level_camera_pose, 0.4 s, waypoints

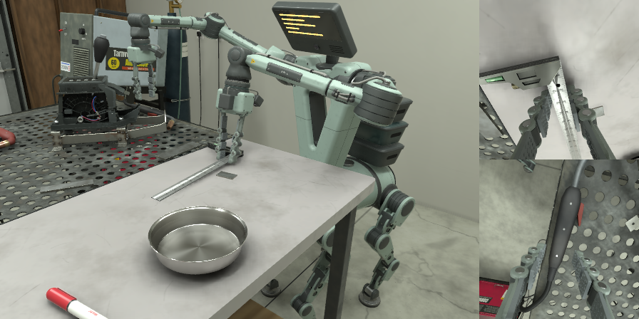R -335 325 1368, 0 100 0, -64 0 -77, 45. L -29 378 925, -14 97 -20, 81 0 -58, 26. Camera 400, 0 39 92, 100 -1 0
R416581592500600500436500423045 L493594481486597480581500442026

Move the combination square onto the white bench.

L493591481486597480582500442000
